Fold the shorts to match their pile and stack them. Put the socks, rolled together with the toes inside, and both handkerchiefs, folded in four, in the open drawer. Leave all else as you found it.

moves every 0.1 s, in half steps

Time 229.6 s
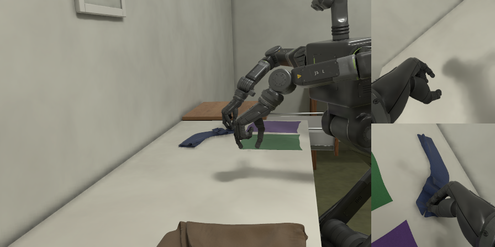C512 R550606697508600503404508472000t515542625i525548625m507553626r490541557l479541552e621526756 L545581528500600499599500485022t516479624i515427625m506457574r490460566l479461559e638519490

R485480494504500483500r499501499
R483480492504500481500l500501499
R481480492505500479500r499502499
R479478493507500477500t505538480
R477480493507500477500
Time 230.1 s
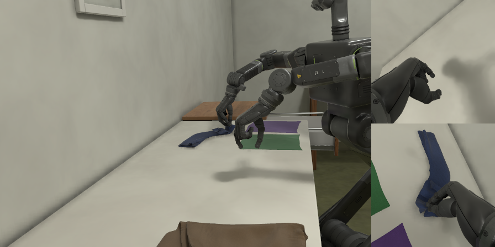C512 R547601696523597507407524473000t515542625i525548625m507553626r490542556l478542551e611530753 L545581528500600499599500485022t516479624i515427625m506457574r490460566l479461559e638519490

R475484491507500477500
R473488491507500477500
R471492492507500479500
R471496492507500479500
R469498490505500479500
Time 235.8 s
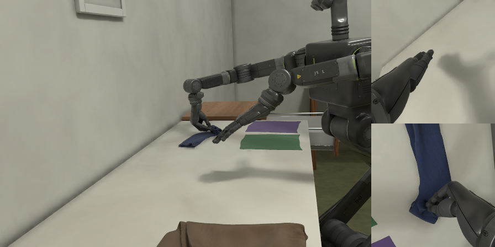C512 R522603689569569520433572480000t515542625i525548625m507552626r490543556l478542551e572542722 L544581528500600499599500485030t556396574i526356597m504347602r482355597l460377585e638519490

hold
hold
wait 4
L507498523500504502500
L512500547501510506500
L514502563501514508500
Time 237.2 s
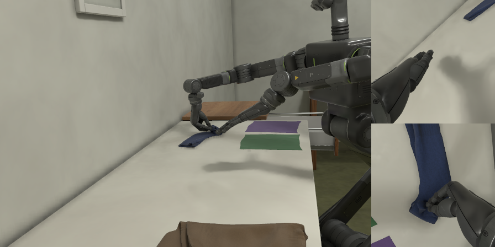C512 R522603689569569520433572481000t515542625i525548625m507552626r490543556l478542551e572542722 L548583551491600502594509468030t555396574i526356597m504347602r482355597l460377585e633521491

L515506587501518510500
L515508589501520510500
L513510591503520510500
L514510593503520512500
L514510597503520512500
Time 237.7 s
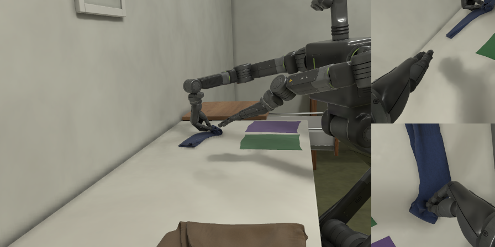C512 R522603689569569520433572480000t515542625i525548625m507552626r490543556l478542551e572542722 L551586575483598506586518453030t555396574i526356597m504347602r482355597l460377585e623525496

L512510599503520512500e446528535
R502498500 L512512599503522512500e445528541
L512514601503522512500e445532543
L512514601503522512500
L511514603504522514500
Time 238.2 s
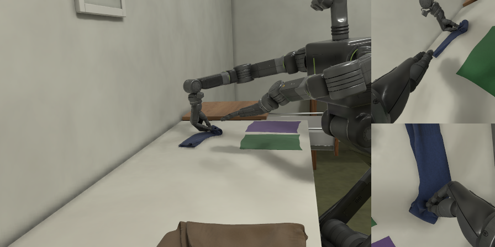C512 R522603689569569520434572480000t515542625i525548625m507552626r490543556l478542551e572542722 L553589602475596513573528438030t555396574i526356597m504347602r482355597l460377585e608533507

L511514603504522514500
L511516601505522511500e453538562
L511514601507524509500
L509514606509524507500
L507514606511524505500
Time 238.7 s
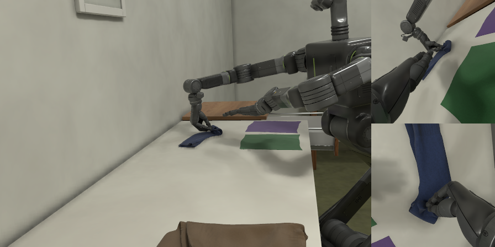C512 R522603689569569520433572480000t515542625i525548625m507552626r490543556l478542551e572542722 L555594631470592524555537426030t555396574i526356597m504347602r482355597l460377585e596544524

L507514604511524505500
L505516602509524507500e471526576
L502518600509524507500e473522578
Re498492498 L500518595509522505500e479520577
L499520587509520505500e485520574
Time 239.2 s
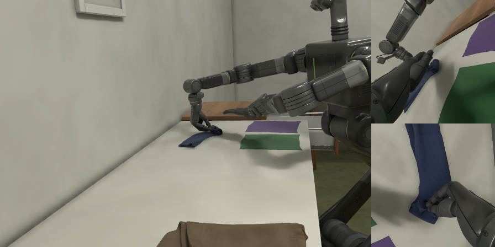C512 R522603689569569520434572480000t515542625i525548625m507552626r490543556l478542551e572542722 L555599658472589537537545419030t555396574i526356597m504347602r482355597l460377585e588551544

L496520579509520505500
L492522569509520505500
L489522560509518505500
L487526554508516503500
L482528547506510501500
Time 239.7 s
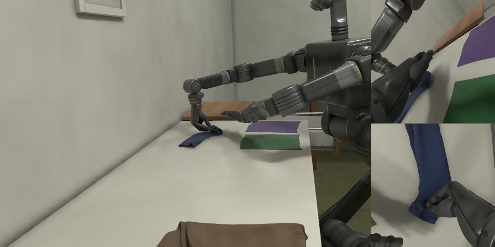C512 R522603689569569520433572480000t515542625i525548625m507552626r490543556l478542551e572541722 L553605677477585548521552417030t555396574i526356597m504347602r482355597l460377585e586554562

L477532541502504502500
L474538535
L473536529
L482522516
hold
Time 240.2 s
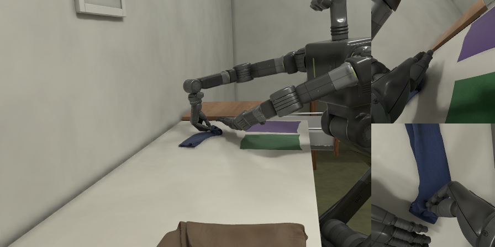C512 R522603689569569520433572480000t515542625i525548625m507552626r490543556l478542551e572541722 L546614686477584549519553417030t555396574i526356597m504347602r482355597l460377585e588557576

hold
hold
hold
L502498498
L503498496
hold
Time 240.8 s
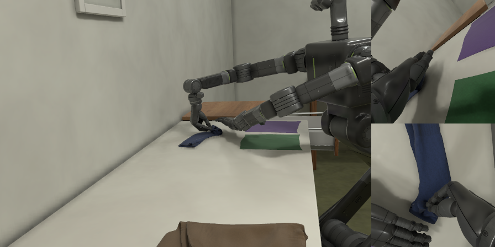C512 R522603689569569520433572480000t515542625i525548625m507552626r490543556l478542551e572541722 L546614686477584549519553417030t555396574i526356597m504347602r482355597l460377585e588557575

hold
L502498498
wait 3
L500502500
L498508500
L500510500
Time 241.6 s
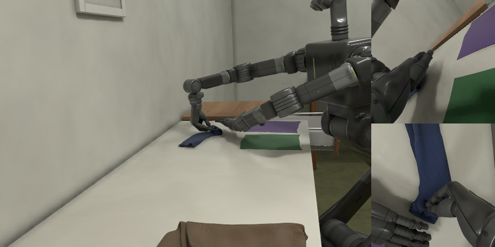C512 R522603689569569520433572480000t515542625i525548625m507552626r490543556l478542551e572541722 L546615686477584549519553417030t555396574i526356597m504347602r482355597l460377585e588558576

L498510500
L498510500
L498510500
L498508500
L500508500
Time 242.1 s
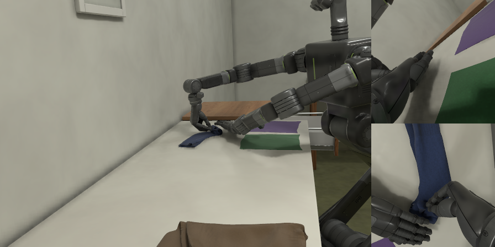C512 R522603689569569520433572480000t515542625i525548625m507552626r490543556l478542551e572541722 L544619686477584549519553417030t555396574i526356597m504347602r482355597l460377585e589560578

hold
L502500498
hold
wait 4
R502498498 L502500502
L500502504
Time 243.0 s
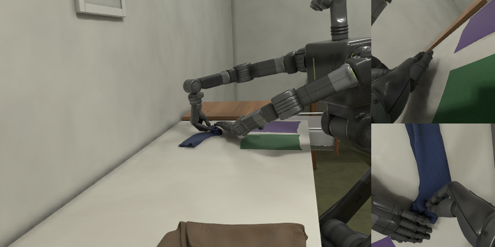C512 R522603689569569520433572480000t515542625i525548625m507552626r490543556l478542551e572541722 L544619686477584549519553417030t555396574i526356597m504347602r482355597l460377585e589560579

R500500498 L499504504502500500500
R500500496 L499504504
R498502496 L498502502502500502500
R498502496 L496500500
R498502496 L494500499
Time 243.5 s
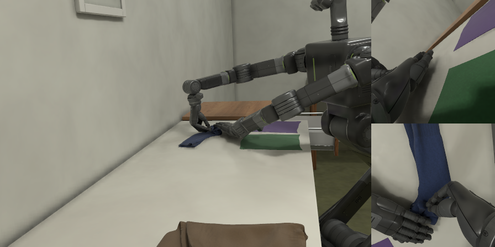C512 R521604688569569520434572480000t515542625i525548625m507552626r490543556l478542551e571542721 L543621688477583550518554418030t555396574i526356597m504347602r482355597l460377585e591562581

R498502496500500502500 L494498499e505504511
R498504498 L494498497e505506507
L496498497
R500500498 L498498496
hold
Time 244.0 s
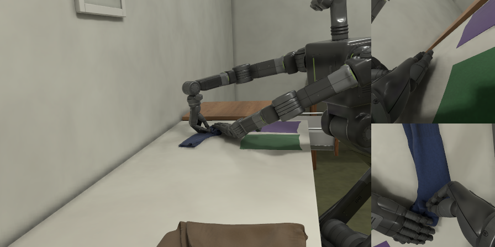C512 R520605688569570520433572480000t515542625i525548625m507552626r490543556l478542551e570542720 L541621687477583550518554418030t555396574i526356597m504347602r482355597l460377585e591562582

L502498498
hold
hold
hold
hold
R504496498
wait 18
Rt504534483i494486493m498484491r500500501l500500501
Rt502517492i497497498m499494495r500500503l501498502
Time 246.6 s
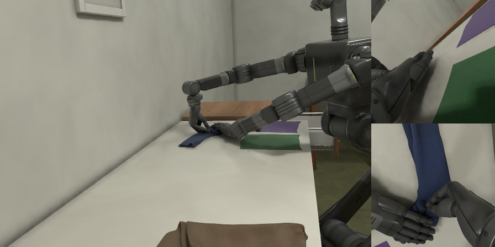C512 R520605688569570520433572480000t515542625i525548625m506552626r490542556l478542551e570542720 L541621687477583550519554418030t555396574i526356597m504347602r482355597l460377585e591562582

Rt501497498i499508500m500505499r500498508l501499505
Rt500490499i500512501m500509500r500499506l501498504
Rt501488500i500514501m500509501l500499503
Ri499509500r500500502l500500502
Rt500496500i499503499m500504500r500500502l500500502
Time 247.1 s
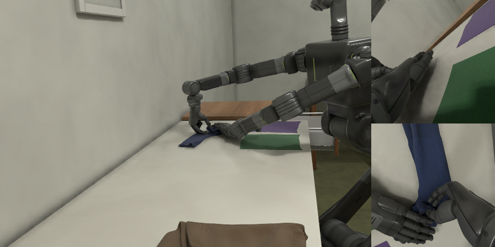C512 R520605688569570520433572480015t515532624i524563626m506560625r490541563l478540556e570542720 L541621687476583550519554418030t555396574i526356597m504347602r482355597l460377585e591562582

Ri500499499r500500502
Rt500501500i500498500l500500502
Rm500503501r500499501
Rl500500501
Rr500499501
Rl501499501
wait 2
R489492495m500503502
R477486493500500502500
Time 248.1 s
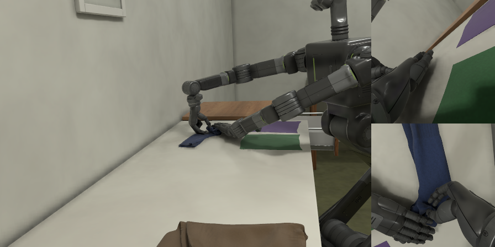C512 R519605688569570520433572480014t515532624i523561625m506562625r490540566l479539560e570542719 L541621687476583550519554418030t555396574i526356597m504347602r482355597l460377585e591562582

R469480492
R469476498499500504500m501500500
R470468504497500508500m500498499
R471462514496500513500
R475458523496500517500
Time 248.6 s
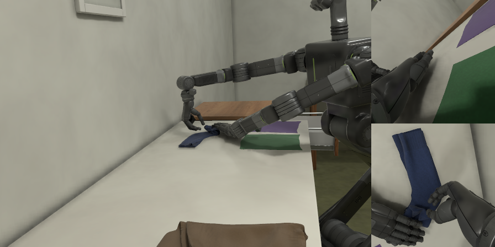C512 R510598688565574519429567479014t515532624i523561625m506562626r490540566l479539560e567539715 L541621687476583550519554418030t555396574i526356597m504347602r482355597l460377585e591562582

R478456531496500519500
R484452532496500519500
R494452531494500517500
R500452530494500517500
R504454532494500519500
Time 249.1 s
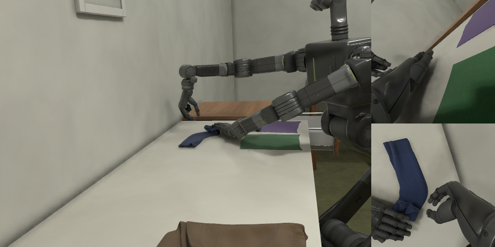C512 R506588696553583515420555476014t515532624i523561625m506562626r490540566l479539560e572535724 L541621687477583550519554418030t555396574i526356597m504347602r482355597l460377585e591562582

R506456532494500519500
R508458533496500517500
R510462531496500517500
R510464529496500515500
R509468527496500513500
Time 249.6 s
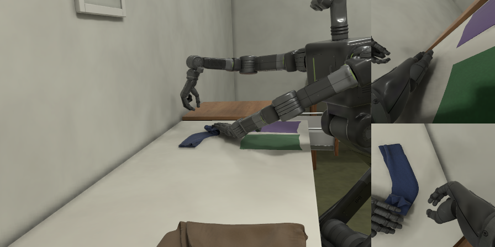C512 R507578705538592511412540474014t515532624i523561625m506562626r490540566l479539560e581532735 L541621687477583550519554418030t555396574i526356597m504347602r482355597l460377585e591562582

R507472523497500510500
R506482515499500506500
hold
hold
hold
R501498496 L501498496
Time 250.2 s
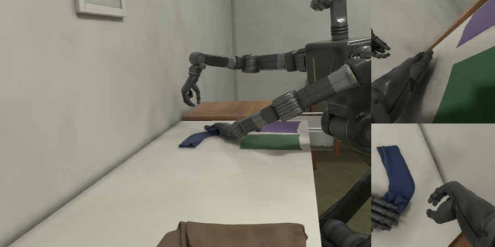C512 R507574708533594510410535474014t515532624i523561625m506562626r490540566l479539560e584531738 L541621687477583550519554418030t555396574i526356597m504347602r482355597l460377585e591562582

R499496490 L499496492 B500500497
R494496485500498500500e489494491 L497496488500498500500 B500499494
R491496477500496500500 L494496483500496500500 B500499490
R488498469500494502500 L493498477500494500500 B499499488
R485498464500494502500 L490498471502494500500 B499499485
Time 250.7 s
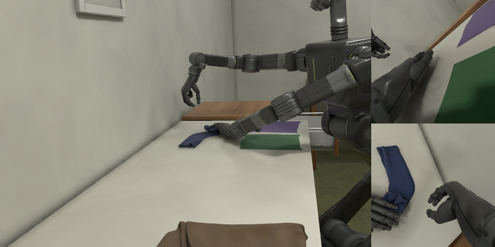C512 R507574708533594510410535473014t515532624i523561625m506562626r490540566l479539560e585531737 L541621687477584550519554418030t555396574i526356597m504347602r482355597l460377585e589563581

R483496458500494500500 L488498467502494500500 B499498483
R480496454500492500500 L485498464500492500500 B499498481
R478498450500490500500 L483498462500492500500 B499498479
R478496448500492500500 L483496458500492500500 B499498478
R475496443500492500500 L482496456500492500500 B499498477
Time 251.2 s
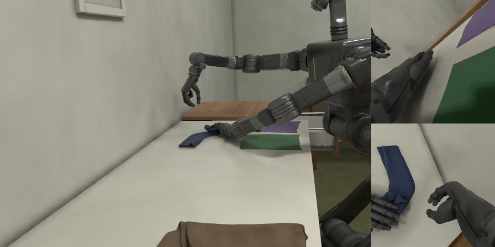C512 R507574708533594510410535474014t515532624i523561625m506562626r490540566l479539560e585531736 L541621687477583550519554418030t555396574i526356597m504347602r482355597l460377585e586564578

R475496445500490502500 L482496456500490500500 B499498477
R475498445500490502500 L483498458500490500500 B499498476
R477498446500492500500 L483498458500492500500 B499498477
R478498448500492500500 L483498460500492502500 B499498478
R478496450500492500500 L485498462500492502500 B499498480
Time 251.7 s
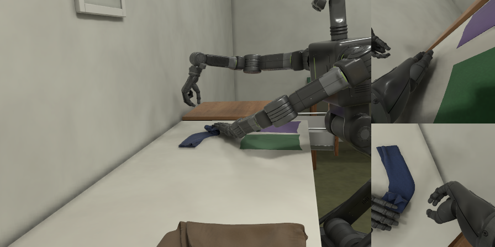C512 R507574709533594509410535474014t515532624i523561625m506562626r490540566l479539560e586532734 L541621687477583550518554418030t555396574i526356597m504347602r482355597l460377585e582566576

R480496456500492502500e476494471 L486498465500492500500 B499498482
R483496460500494502500e476492473 L486498467500494500500 B499498484
R486496467500494500500 L491498473500494500500 B500499485
R491498473 L493498479 B500499488
R493498479500496500500 L494496485500498500500 B500499491
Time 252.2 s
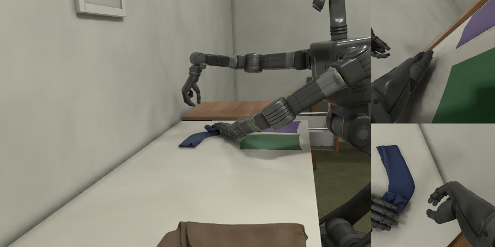C512 R507574709534594509410535474014t515532624i523561625m506562626r490540566l479539560e587531732 L542621688477583550518554418030t555396574i526356597m504347602r482355597l460377585e580567574

R496498486 L497498490500498500500 B500499495
R499498494 L501496496
hold
hold
hold
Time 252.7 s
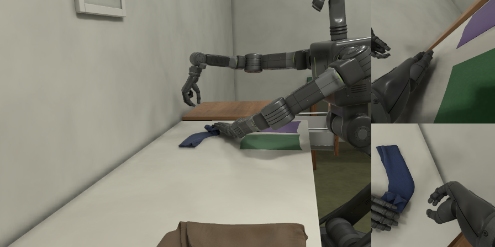C512 R507574709533594509410535474014t515532624i523561625m506562626r490540566l479539560e587531732 L541621688477583550518554418030t555396574i526356597m504347602r482355597l460377585e579567574

hold
hold
L498498498
L492498497
L487498496500498500500
L487496496
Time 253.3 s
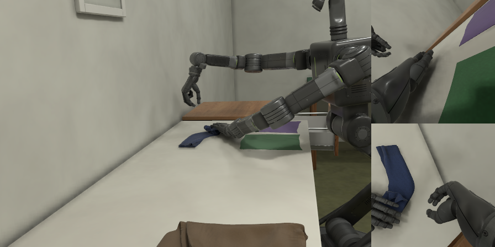C512 R507574709533594509410535474014t515532624i523561625m506562626r490540566l479539560e587531732 L540621688477583550518554418030t555396574i526356597m504347602r482355597l460377585e579567575

L485496494
L483498494500498502500
L483498494
L483498494
L483498494500498500500
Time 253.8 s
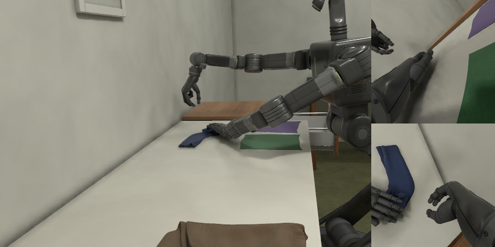C512 R507574709533594509410535474014t515532624i523561625m506562626r490540566l479539560e587531732 L535621686476583550519554418030t555396574i526356597m504347602r482355597l460377585e578566576

L485498496
L487498496
L490498497
hold
L500496498
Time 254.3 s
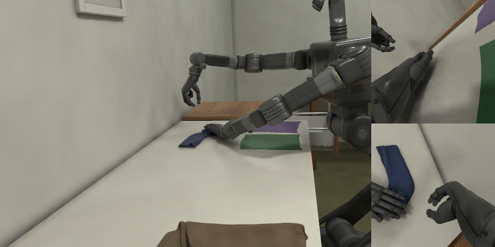C512 R507574709533594509410535474014t515532624i523561625m506562626r490540566l479539560e587531732 L532622686476583549520554418030t555396574i526356597m504347602r482355597l460377585e578565577

hold
hold
hold
L498498498502498500500
L494498497502496500500
L491498495500496500500
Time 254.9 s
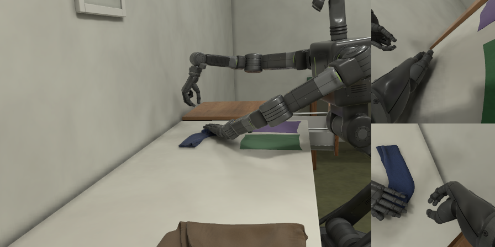C512 R507574709533594509410535474014t515532624i523561625m506562626r490540566l479539560e587531732 L531622686475583550521555419030t555396574i526356597m504347602r482355597l460377585e578565577

L489496495500496500500
L487496496500496500500
L487498496500494500500
L485498494500494502500
L485498494500494502500
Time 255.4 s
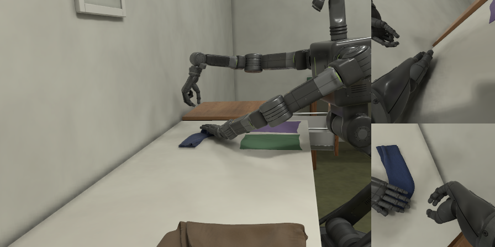C512 R507574709533594509410535474014t515532624i523561625m506562626r490540566l479539560e587531732 L526622685472583548525555420030t555396574i526356597m504346602r482355597l460377585e579566578

L485496494502494500500
L485496496502492500500
L485498494500492500500
L487498494500492500500
L487496494500492500500
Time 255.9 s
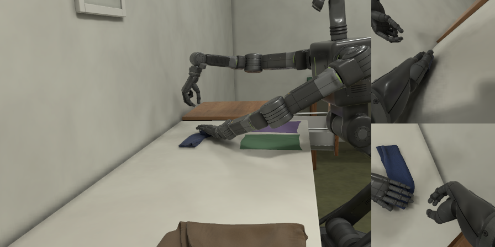C512 R507574709533594509410535474014t515532624i523561625m506562626r490540566l479539560e587531732 L522622683469583547531555422030t555396574i526356597m504346602r482355597l460377585e579567579

L489496495500492502500
L490496497500494502500
L492496497500494500500
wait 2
L502498498
hold
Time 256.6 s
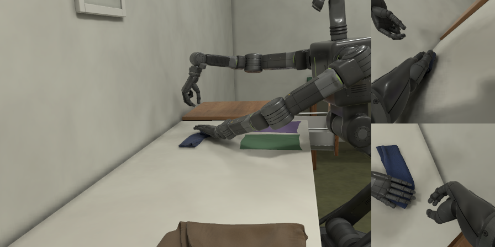C512 R507574709533594509410535474014t515532624i523561625m506562626r490540566l479539560e587531732 L519621683467583545534555424030t555396574i526356597m504347602r482355597l460377585e580568579

hold
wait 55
L502492498
L502488498
L500484498
L500484496
